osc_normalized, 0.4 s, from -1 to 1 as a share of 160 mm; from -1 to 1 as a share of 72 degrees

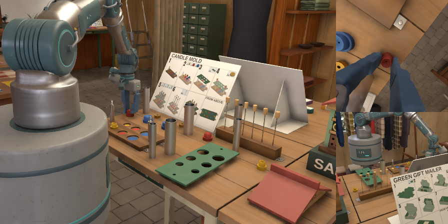R 356 614 25, -1 -1 -100, -64 77 0, 27. Base. Camera 60 -791 522, 31 89 -33, 95 -32 3

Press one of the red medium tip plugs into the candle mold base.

[-0.013, -0.133, 0.247, 0.000, 0.000, 0.000, 1.00, 0.000, 0.000, 0.000]
